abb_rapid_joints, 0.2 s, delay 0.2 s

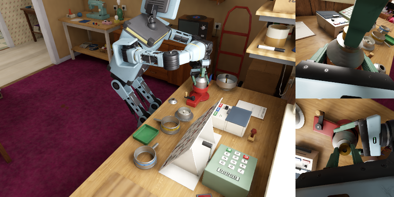R joints 125 16 -91 85 96 -92 -137, 530 -39 951, 0 -1 -100, -44 90 -1, 33. L joints 98 33 -94 109 11 -21 63, 536 -48 882, 49 -81 -33, -85 -52 1, 85. Torso joints 384. Base. Camera 790 -1383 1687, -38 72 -58, 90 44 -3
T_ROB_R: MoveAbsJ [124.7,16.0,-90.8,85.4,95.6,-91.6,-137.0], vmax, fine, tool0;
T_ROB_R: g_MoveTo 32.8;
T_ROB_L: MoveAbsJ [97.8,33.2,-94.0,108.6,10.5,-21.2,63.0], vmax, fine, tool0;
T_ROB_L: g_MoveTo 85.2;
Set_torso [383.8];
Set_base [0.0,0.0,0.0];

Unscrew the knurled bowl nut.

T_ROB_R: MoveAbsJ [124.1,16.0,-90.0,85.3,95.0,-92.2,-147.9], vmax, fine, tool0;
T_ROB_R: g_MoveTo 19.5;
T_ROB_L: MoveAbsJ [97.9,33.0,-94.5,108.3,10.8,-21.3,63.0], vmax, fine, tool0;
T_ROB_L: g_MoveTo 70.0;
Set_base [0.0,-0.1,0.0];
